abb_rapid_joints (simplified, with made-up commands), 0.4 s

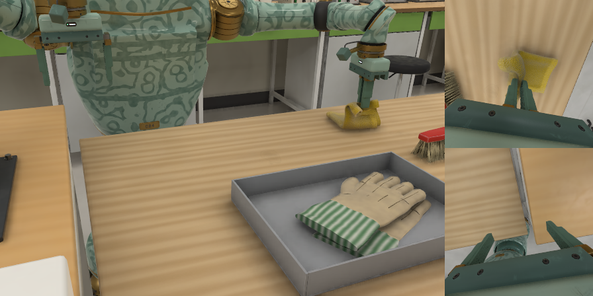R joints 150 48 -104 127 154 -106 109, 421 -182 186, 0 0 -100, 0 -100 0, 110. L joints 80 88 -54 104 129 -117 -45, 467 507 69, 1 1 -100, -99 16 -1, 8. Torso joints 130. Camera 1294 -195 412, -85 32 -42, 35 94 1
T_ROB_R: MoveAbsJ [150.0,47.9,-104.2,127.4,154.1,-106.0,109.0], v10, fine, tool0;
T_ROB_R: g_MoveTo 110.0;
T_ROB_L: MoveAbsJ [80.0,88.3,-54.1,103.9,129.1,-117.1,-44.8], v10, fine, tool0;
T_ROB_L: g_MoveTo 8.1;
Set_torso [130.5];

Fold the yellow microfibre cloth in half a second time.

T_ROB_R: MoveAbsJ [150.0,47.9,-104.2,127.4,154.0,-106.0,109.0], v10, fine, tool0;
T_ROB_L: MoveAbsJ [75.2,96.5,-59.1,109.7,123.6,-102.2,-53.4], v150, fine, tool0;
T_ROB_L: g_MoveTo 5.5;
